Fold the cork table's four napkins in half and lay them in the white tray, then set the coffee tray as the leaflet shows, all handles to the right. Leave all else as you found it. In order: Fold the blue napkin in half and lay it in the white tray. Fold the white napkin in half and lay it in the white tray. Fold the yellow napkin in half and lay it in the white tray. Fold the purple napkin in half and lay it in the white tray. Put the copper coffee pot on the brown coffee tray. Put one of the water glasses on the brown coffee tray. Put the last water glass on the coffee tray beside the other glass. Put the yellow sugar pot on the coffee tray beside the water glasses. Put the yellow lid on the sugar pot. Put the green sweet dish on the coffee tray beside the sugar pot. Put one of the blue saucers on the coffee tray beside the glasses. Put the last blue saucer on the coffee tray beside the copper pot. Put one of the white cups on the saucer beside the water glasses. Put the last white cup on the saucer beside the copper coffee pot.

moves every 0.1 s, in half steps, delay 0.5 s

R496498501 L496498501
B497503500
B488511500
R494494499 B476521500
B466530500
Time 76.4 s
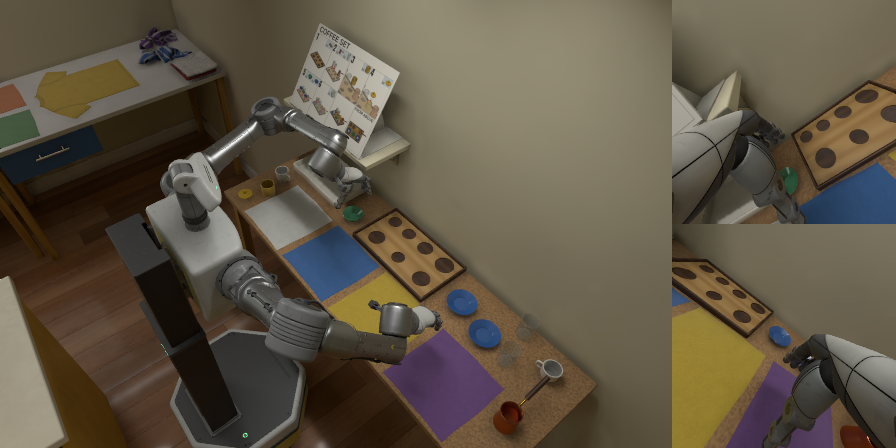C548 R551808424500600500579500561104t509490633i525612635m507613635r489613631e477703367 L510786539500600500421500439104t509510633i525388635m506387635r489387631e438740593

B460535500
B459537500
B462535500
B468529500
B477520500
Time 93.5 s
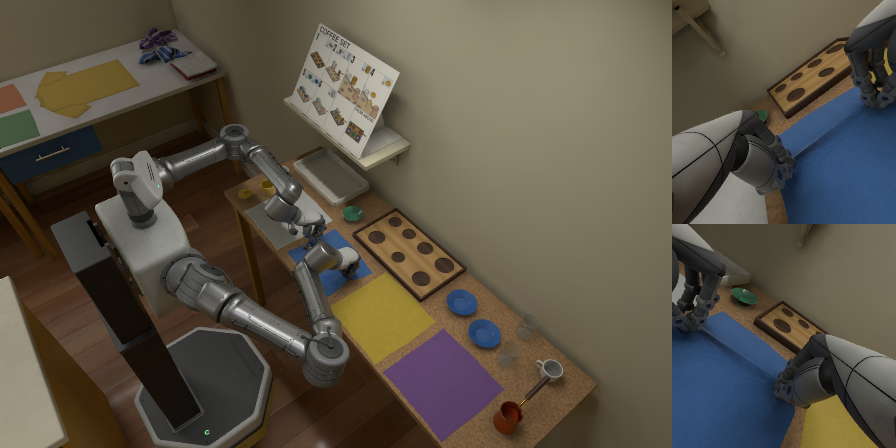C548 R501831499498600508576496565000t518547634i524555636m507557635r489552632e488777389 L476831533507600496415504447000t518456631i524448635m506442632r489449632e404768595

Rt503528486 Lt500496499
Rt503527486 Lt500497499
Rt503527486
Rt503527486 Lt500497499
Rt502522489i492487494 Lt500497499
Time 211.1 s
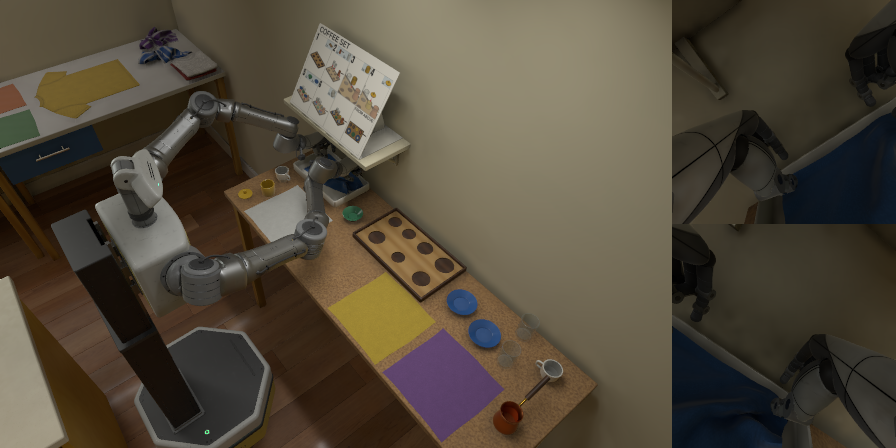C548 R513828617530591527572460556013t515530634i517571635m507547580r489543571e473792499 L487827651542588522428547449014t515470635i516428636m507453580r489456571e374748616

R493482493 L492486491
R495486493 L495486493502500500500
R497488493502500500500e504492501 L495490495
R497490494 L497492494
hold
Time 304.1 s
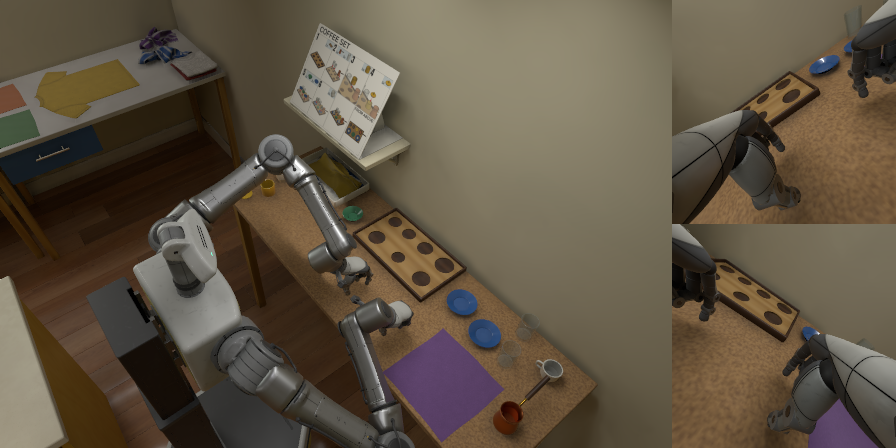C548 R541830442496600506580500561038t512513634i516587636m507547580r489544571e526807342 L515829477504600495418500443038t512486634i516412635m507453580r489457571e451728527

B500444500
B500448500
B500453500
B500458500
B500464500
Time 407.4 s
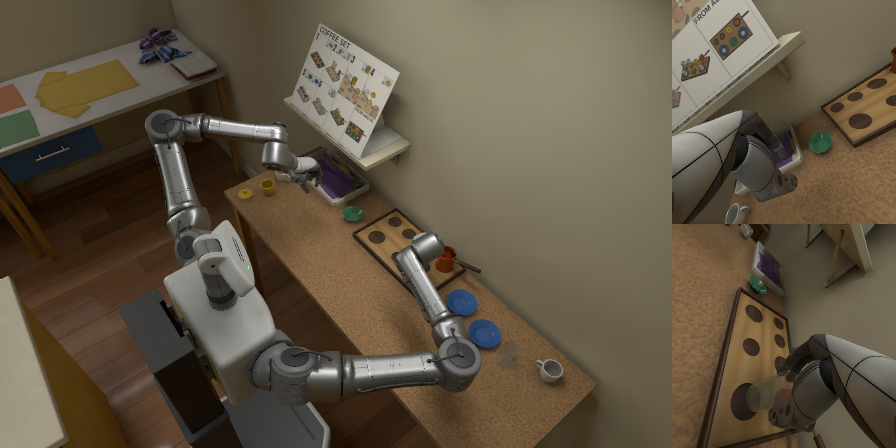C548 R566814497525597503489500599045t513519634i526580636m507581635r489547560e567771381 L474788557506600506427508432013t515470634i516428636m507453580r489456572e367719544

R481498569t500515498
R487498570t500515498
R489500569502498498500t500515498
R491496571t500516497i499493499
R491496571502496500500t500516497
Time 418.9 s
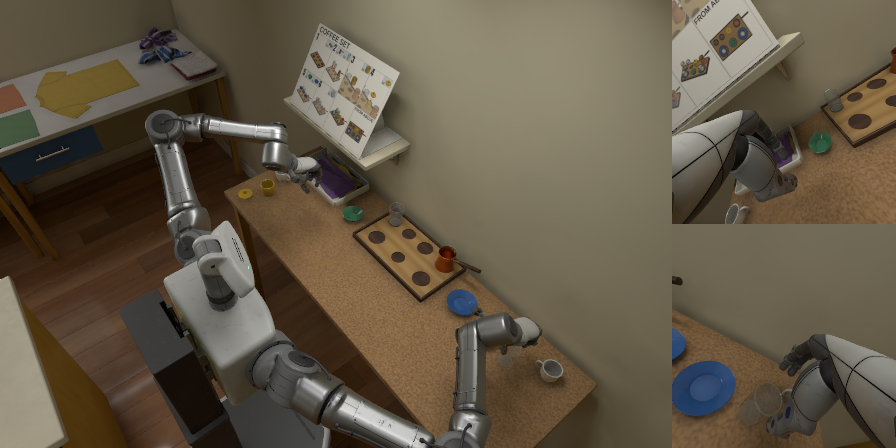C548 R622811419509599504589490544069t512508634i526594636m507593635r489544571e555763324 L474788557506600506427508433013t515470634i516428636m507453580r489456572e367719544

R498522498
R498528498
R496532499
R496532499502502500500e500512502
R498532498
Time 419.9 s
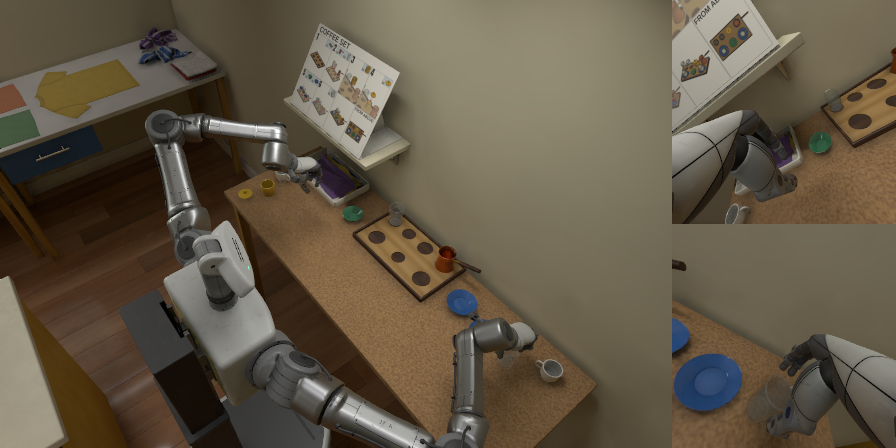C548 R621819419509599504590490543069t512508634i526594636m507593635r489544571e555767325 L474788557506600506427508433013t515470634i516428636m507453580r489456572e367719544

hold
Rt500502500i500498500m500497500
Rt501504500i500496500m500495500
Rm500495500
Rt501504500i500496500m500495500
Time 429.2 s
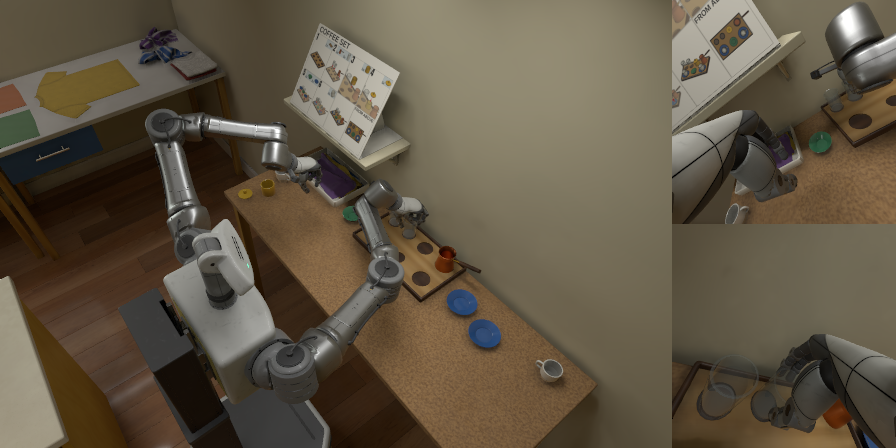C548 R562822546510599503597489524045t513518634i527579635m507580635r488546560e528777448 L474788557506600506427508433013t515470634i516428636m507453580r489456572e367718544

Rt497512498i499494499m500494499
Rt499505500i500498500m500498500
Rt500499500i500501500m500501500
hold
Ri500501500m500501500
Rt500499500i500501500
Rt500498500i500503500m500502500
Rt499494500i500507500m500507500r500499503
Rt499492500i499510500m500510500r501498506
Ri499509500r501497507
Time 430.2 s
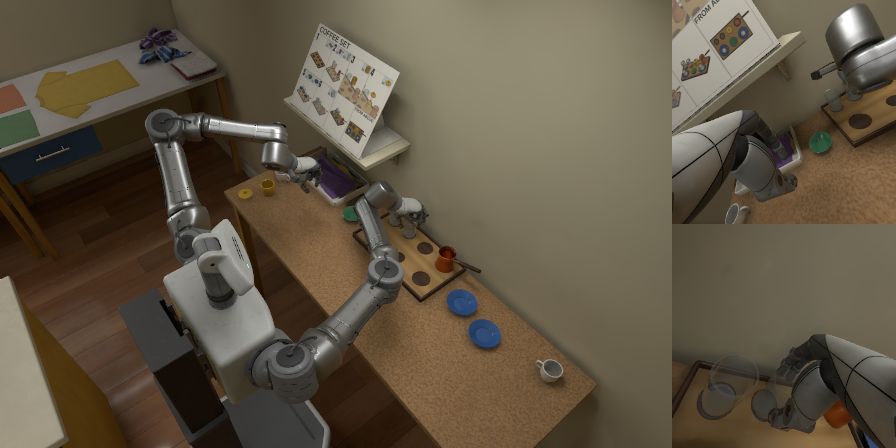C548 R562823546510599503597489524049t513517634i527580636m507582635r488546560e528777448 L474788557506600506427508433013t515470634i516428636m507453580r489456572e367718544

Rt500497500r500499507
hold
Rr500500503
hold
R497498494
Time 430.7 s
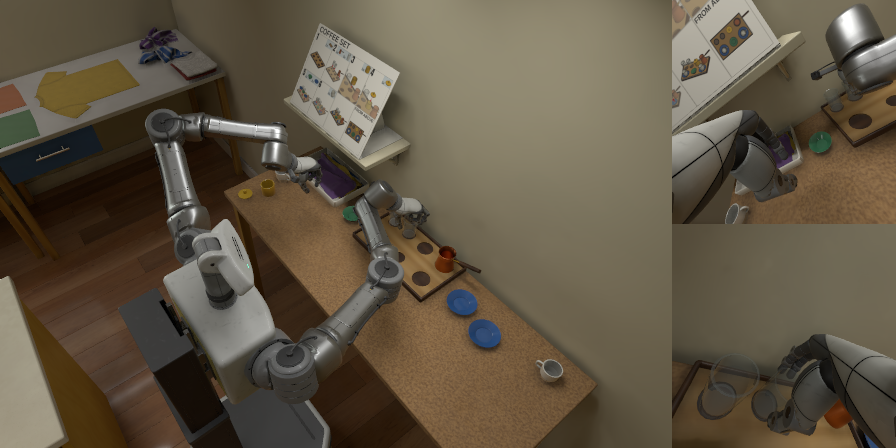C548 R562823546510599503597489524061t512511634i526588636m507589635r489545563e528777448 L474788557506600506427508433013t515470634i516428636m507453580r489456572e367718544

hold
hold
hold
R497496496
hold
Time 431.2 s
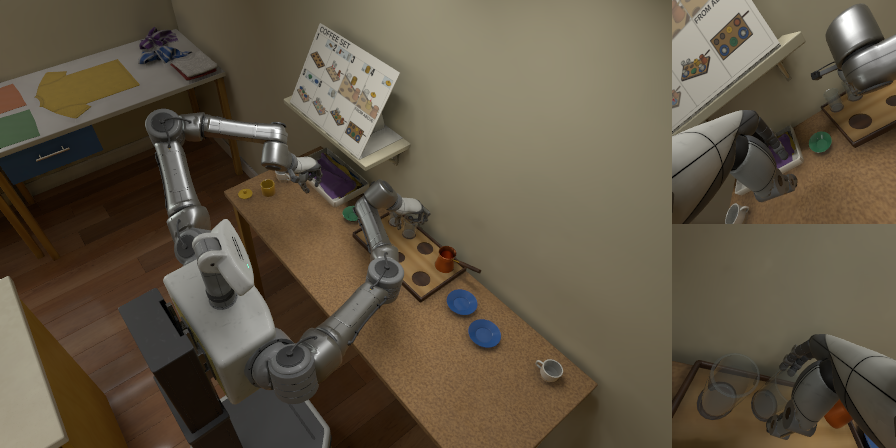C548 R561823546511599503597489524069t512508634i526593636m507593635r489543571e528777448 L474788557506600506427508432013t515470634i516428636m507453580r489456572e367718544

hold
R499498496
hold
R499496496
R499484496
R499468496
R498450488
R496440478
R496448456498496502500
R495462434499494504500
R494474418499492504500e567502436
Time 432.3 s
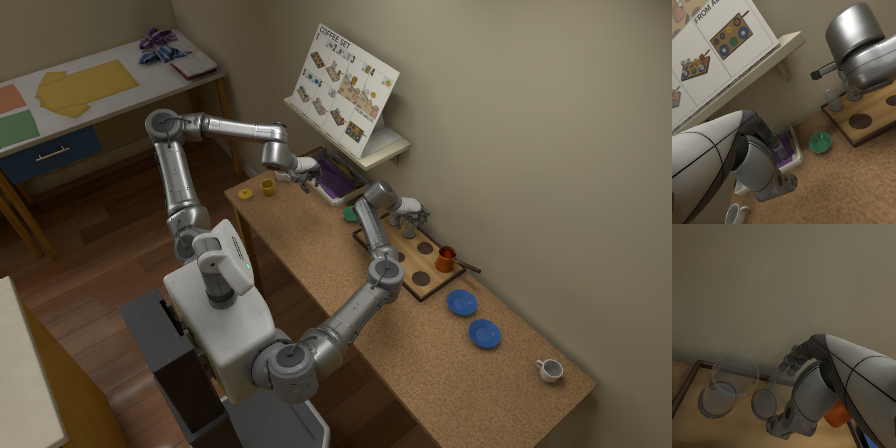C548 R561822546511599503597489524069t512508634i526593636m507593635r489543571e529777447 L474788557506600506427508433013t515470634i516428636m507453580r489456572e367718544

R493478414498492502500e562500433
R492480416497494505500
R492482416497494505500
R498484415497494505500
R506486415497494505500
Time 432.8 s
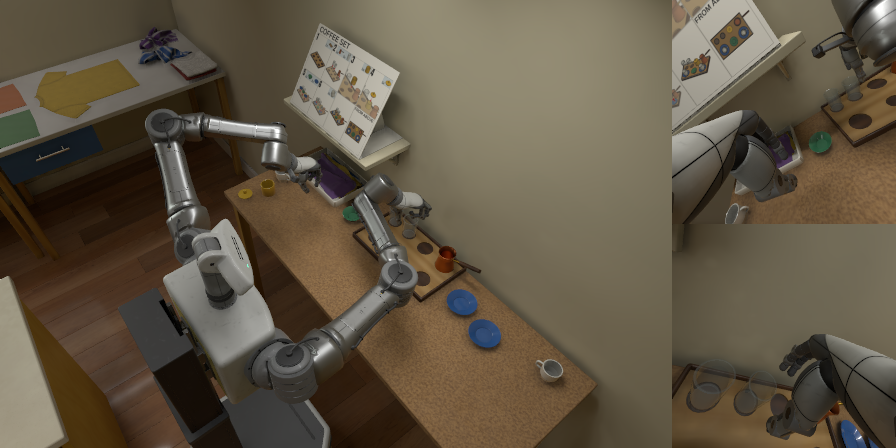C548 R560809538510599503596490526069t512508634i526593636m507593635r489543571e539773440 L474788557506600506427508433013t515470634i516428636m507453580r489456572e367718544

R516492417496496503500
R527494419e533500430
R533496420496498503500
R535498420
R535498420
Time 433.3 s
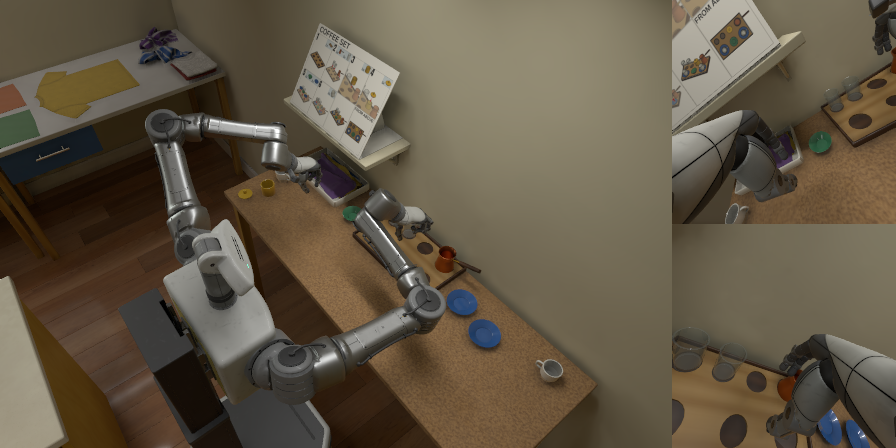C548 R558804515508600504594492532069t512508634i526593636m507593635r489543571e553775420 L474788557506600506427508433013t515470634i516428636m507453580r489456572e367719544

R536498422
R536496422498498500500
R536496422e515492420
R534496422500498502500
R534496422
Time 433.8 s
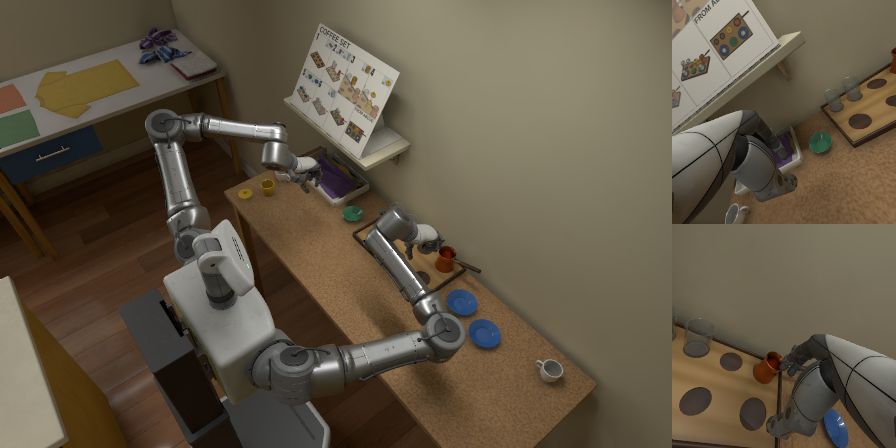C548 R565803494506600503593493535069t512508634i526593636m507593635r489543571e562776400 L474788557506600506427508433013t515470634i516428636m507453580r489456572e367719544

R536498422
R536498422498498500500
R534496422
R534494422e492482418
R534496422
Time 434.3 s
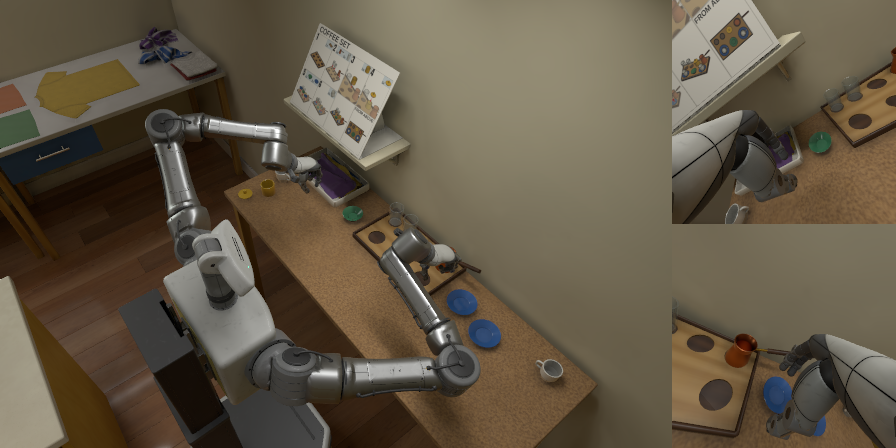C548 R574802473506600503593494536069t512508634i526593636m507593635r489543571e566776378 L474788557506600506427508433013t515470634i516428636m507453580r489456572e367719544

R534496424500498502500
R530496433
R525496442
R520498455498500500500
R512498467
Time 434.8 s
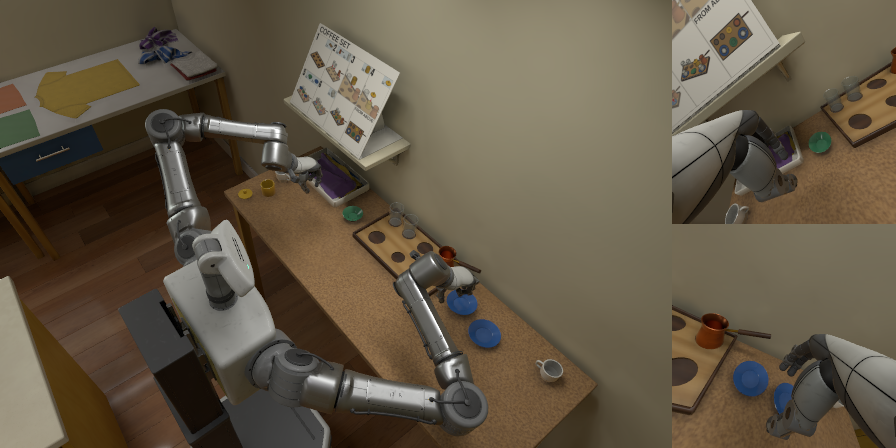C548 R584801453505600502592494538069t512508634i526593636m507593635r489543571e565773354 L474788557506600506427508433013t515470634i516428636m507453580r489456572e367719544

R507498482
hold
hold
hold
hold
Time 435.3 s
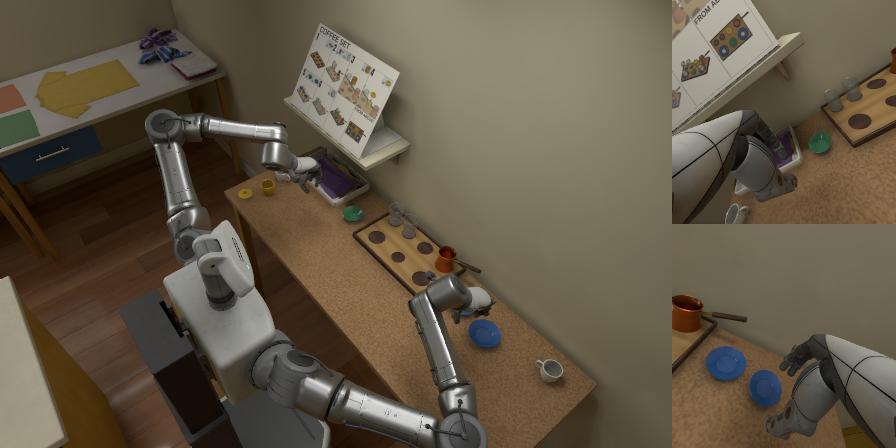C548 R591801436504600502592495539069t512508634i526593636m507593635r489543571e561769336 L474788556506600506427508433013t515470634i516428636m507453580r489456572e367719544

hold
R496498501
hold
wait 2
Li500499500
Lt499508502i500489502m499499507
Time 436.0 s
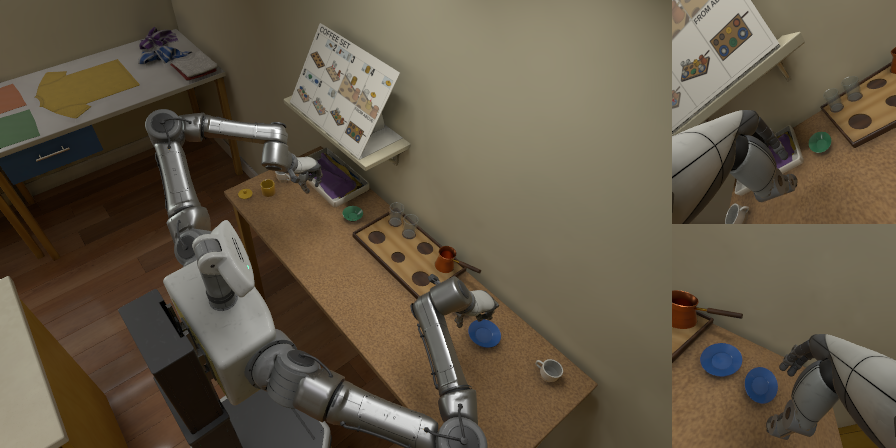C548 R592801434504600502592495539069t512508634i526593636m507593635r489543571e560769334 L474788557506600506427508433013t515470634i516428636m507453580r489456572e367719544

Lt496522502i501477502m498489533
Lt495533500i504468500m498458551
Lt496527498i506475498m498444541
Lt497518497i507484497m502451519
Li505493498m503473503
hold
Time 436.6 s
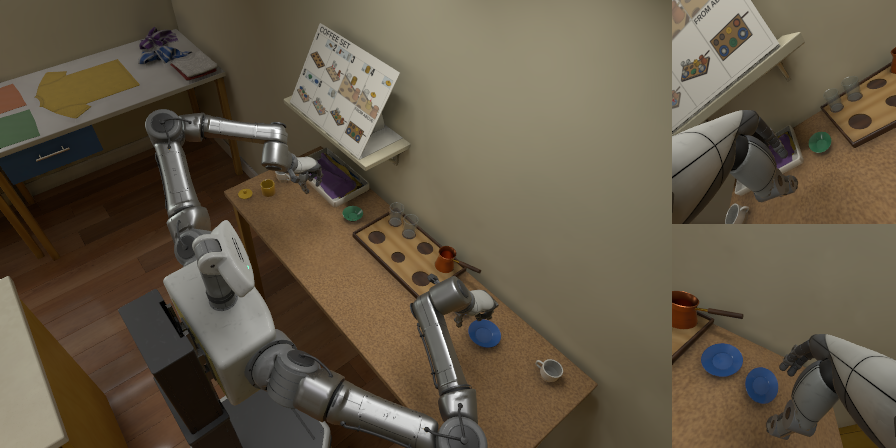C548 R592801434504600502592495539069t512508634i526593636m507593635r489543571e560769335 L474788557506600506427508433022t514475635i516421637m506453586r489456572e367719544

Lm501496499
hold
L501500494495498497500m500499500
L504502487489494494500
L506506478482490489500
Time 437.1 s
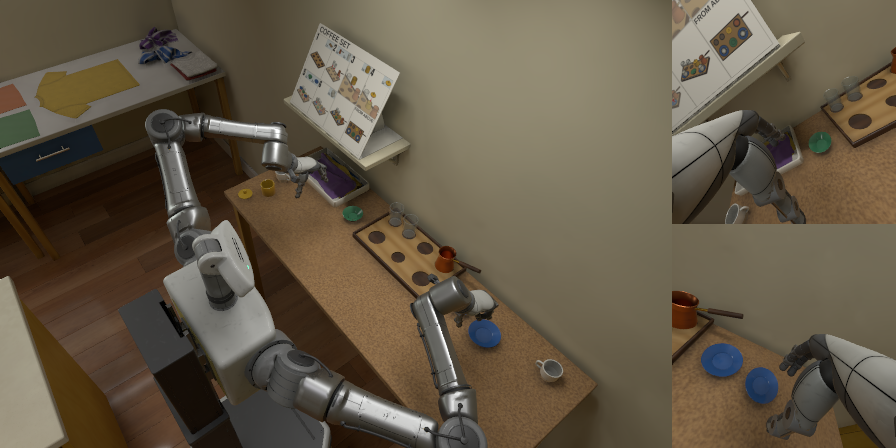C548 R592801434504600502592495539069t512508634i526593636m507593635r489543571e560769335 L474788557506600506427508433103t509509633i525390636m507390636r489456572e367719544

L509508472473484485500
L511510463462478481500
L514506458453472477500
L518502456446466474500e494526509
L520498455437460471500
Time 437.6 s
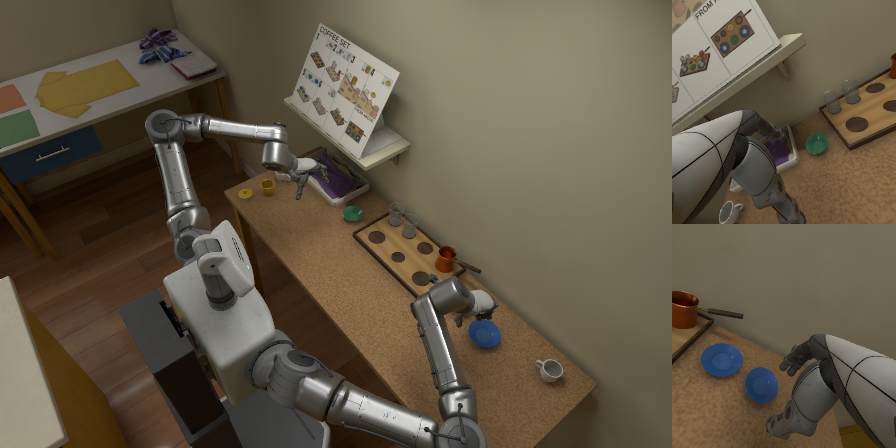C548 R592801434504600502592495539069t512508634i526593636m507593635r489543571e560769335 L475788555509600500429507430104t509510633i525391636m507387635r489456572e367719544

L522492457429452469500
L523482463421446469500
L521474473415440470500e482530503
L518468488407434471500e478532502
L515466505401430472500e478528500
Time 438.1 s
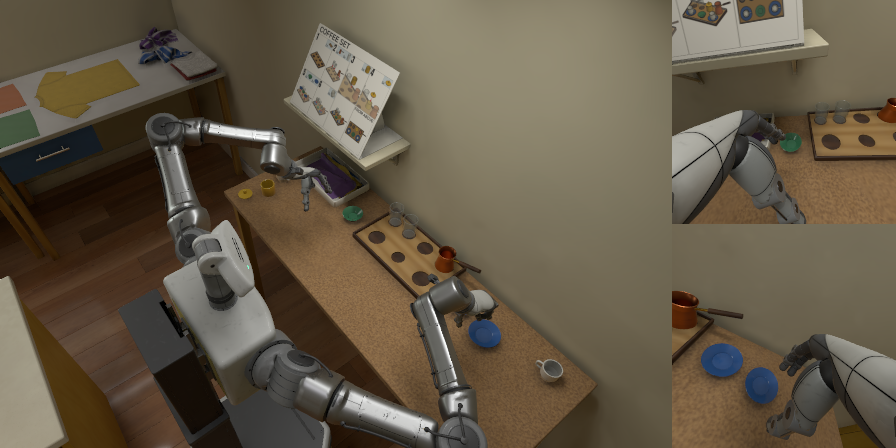C548 R592801434504600502592495539069t512508634i526593636m507593635r489543571e560769335 L480790543533588466449486415104t509510633i525391636m507387635r489456572e366723545

L510464522395424474500e475524497
L504466540389420475500e475524495
L495472556387418475500e474522493
L483482571386416477500e474516491
L471492583381414476500e473512487
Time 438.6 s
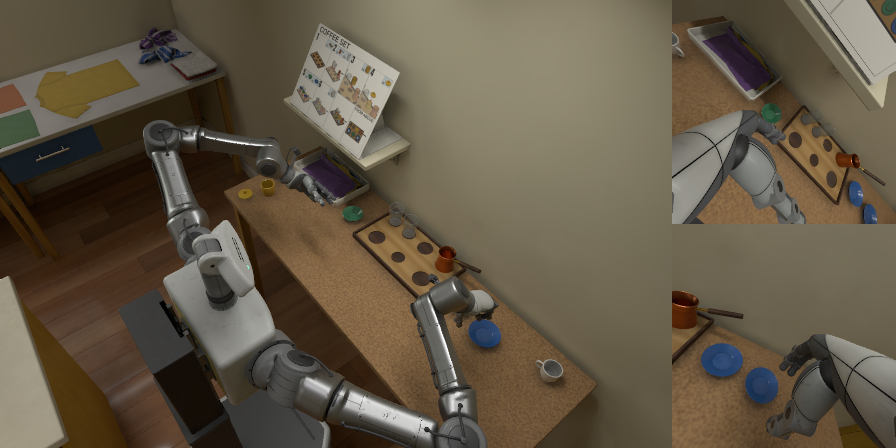C548 R592801434504600502592495539069t512508634i526593636m507593635r489543571e560769335 L488782535577535447485429431104t509510633i525391636m507387635r489456572e361730546

L460504589381412474500e475512487
L450518589383412476500
L439528585385412474500
L433536582390410470500
L427542575396410469500
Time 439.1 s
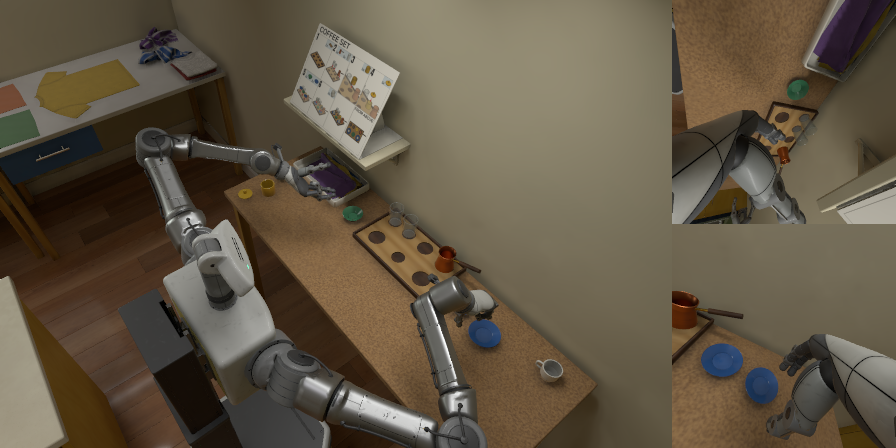C548 R592801434504600502592495539069t512508634i526593636m507593635r489543571e560768335 L489773553599489513486403522104t509510633i525391636m507387635r489456572e353735544

L423546566402412468500
L419550556408412467500
L419548546416414467500e491484485
L420546538426416467500e495478487
L419548534430414467500e498480488
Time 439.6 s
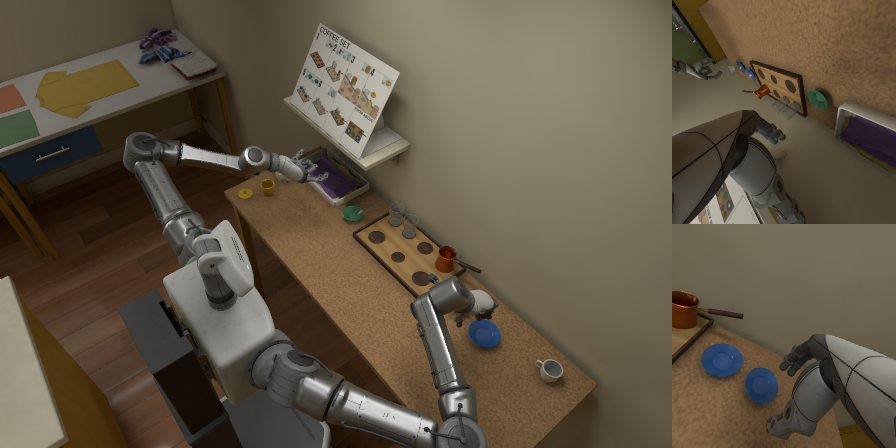C548 R592801434504600502592495539069t512508634i526593636m507593635r489543571e560769335 L472782580555526579427470561104t509510633i525391636m507387635r489456572e346736539

L426542527441420469500e498484490
L432536519452426473500e500486492
L438534514461432477500e503488495
L443530511468438480500e504490497
L451524508472446483500e504490497
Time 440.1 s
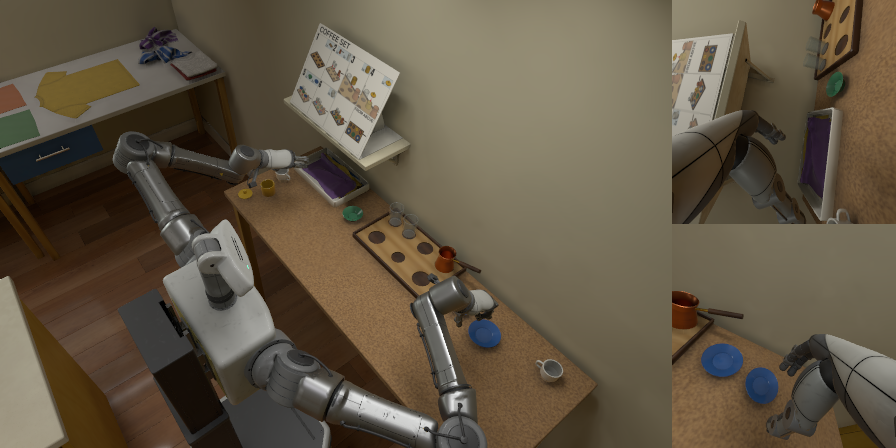C548 R592801434504600502592495539069t512508634i526593636m507593635r489543571e560768335 L449797594511579561403523488104t509510633i525391636m507387635r489456572e342732534

L456520504479454486500e504492497
L464514503486462489500e504496499
L472510501488472492500e502498502
L482508500493482495500e503500504
L489504498498490498500
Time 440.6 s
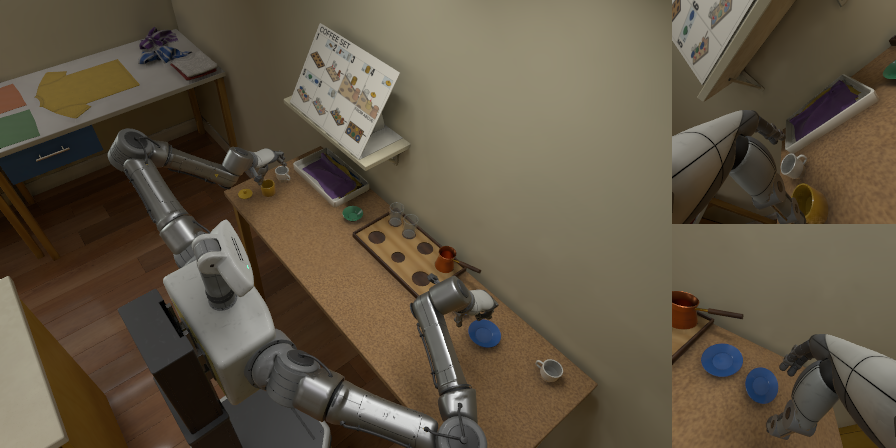C548 R592801434504600502592495539069t512508634i526593636m507593635r489543571e560769335 L432808598504596527440524424104t509510633i525391636m507387635r489456572e341727532

L495500497498496500500
hold
hold
L500498498502500500500
hold
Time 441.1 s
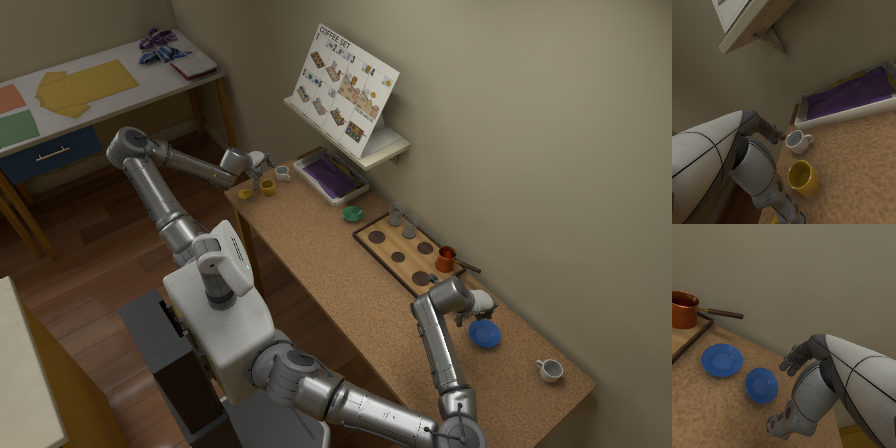C548 R592801434504600502592495539069t512508634i526593636m507593635r489543571e560768335 L425812598506598516465518408104t509510633i525391636m507387635r489456572e342725531

Lt501496501i501499500m500502500
L498500500500496500500t501492501i501502500m500506500
L499504504498492500500t502490501i500506500m500509500
L501506506498488500500t502490500i500509500m500510500
L500508508498486500500t501492500i500509500m500510500
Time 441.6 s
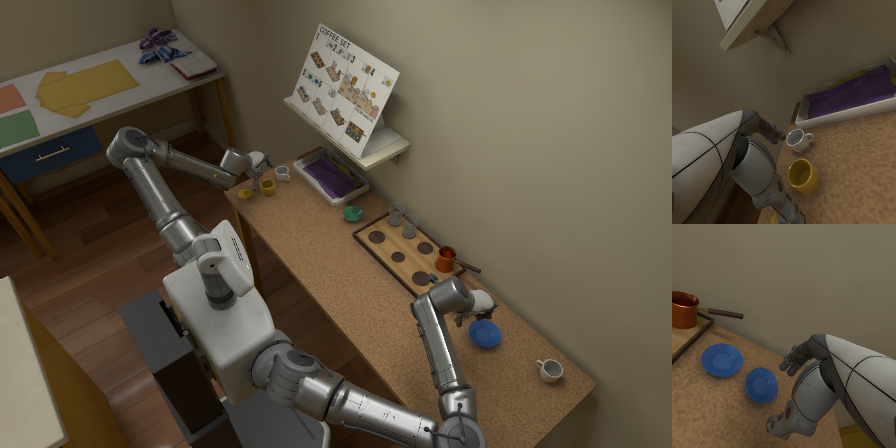C548 R592801434504600502592495539069t512508634i526593636m507593635r489543571e560769335 L425812598506598516466517408104t509510633i525391636m507387635r489456572e342725531

L500510510498484500500t500499500i500499500m500501500
L500512510498482500500t500493500i500502500m500504500r500500498
L500514510498482500500t500498500i500501500r500500499
L500512510498482500500m500504500r500500501
L502512510498482500500i500502500r500500501
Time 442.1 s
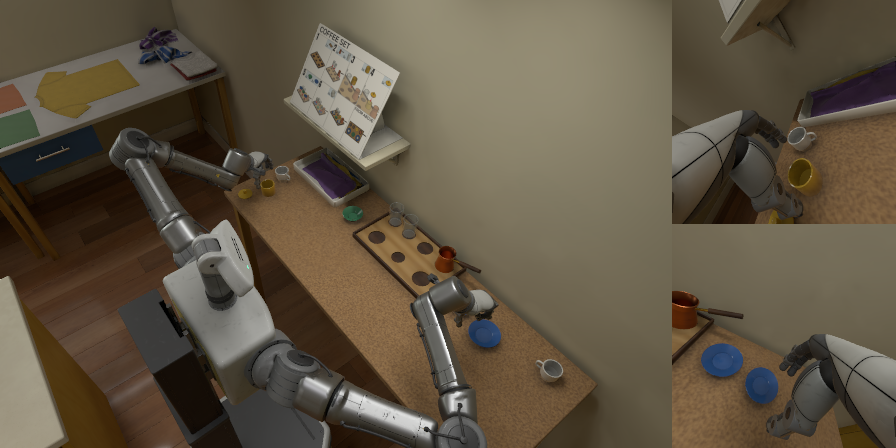C548 R592801434504600502592495539069t512508634i526593636m507593635r489543571e560769335 L425813600505599515473516405082t511497634i526399636m507398635r489456572e343727532

L502512510498482502500
L500512508498482502500
L499514506498484500500i500497500m500501500
L501520506498486500500t500495500i500500499m500504500r500500499
L501524506498488500500t500501500i500499500m500500499r500501500
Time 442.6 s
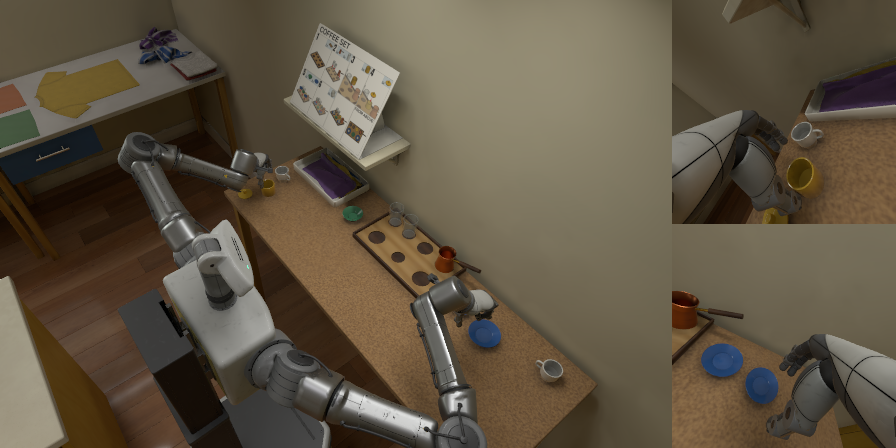C548 R592801434504600502592495539069t512508634i526593636m507593635r489543571e560769335 L425817603503599513489513402074t511493634i526401636m507404635r489456571e344735537

L499530506i500503500m500499500r500500501
L498534502
L498532500
L500528498r500500499
L500520498r500500499
